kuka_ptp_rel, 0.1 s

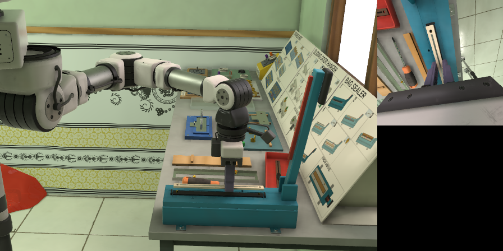R joints -56 89 89 119 91 91 -46, 663 -29 911, 0 0 -100, -30 -95 0, 13. Torso joints 656. Base. Camera 311 -921 1423, 25 90 -36, 96 -27 1

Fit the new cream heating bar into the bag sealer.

PTP_REL {A1 -0.04, A2 -0.14, A3 0.26, A4 0.12, A5 0.24, A6 -0.15, A7 -0.09}
GRIP(9.6)
